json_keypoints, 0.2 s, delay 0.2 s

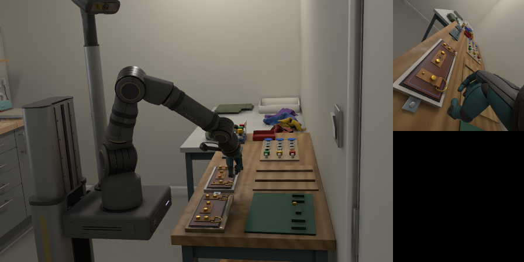R 414 146 55, 0 0 -100, 30 95 0, 10, tips 15 24 91, 14 56 92, 6 36 62. Base. Camera 585 -1309 546, -19 96 -22, 98 19 -6
{"arm": {"points": [413.6, 145.3, 174.5, 409.1, 131.6, 54.4, 418.1, 160.0, 54.6], "thumb": [14.8, 23.7, 90.7], "index": [14.4, 55.7, 91.5], "middle": [5.6, 36.3, 62.3]}, "base": [0.0, 0.0, 0.000]}

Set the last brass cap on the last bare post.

{"arm": {"points": [464.9, 112.5, 174.4, 455.9, 100.4, 54.4, 474.3, 124.6, 54.5], "thumb": [14.3, 22.9, 91.5], "index": [14.2, 55.8, 91.6], "middle": [5.6, 36.4, 61.6]}, "base": [-0.1, 0.0, 0.000]}
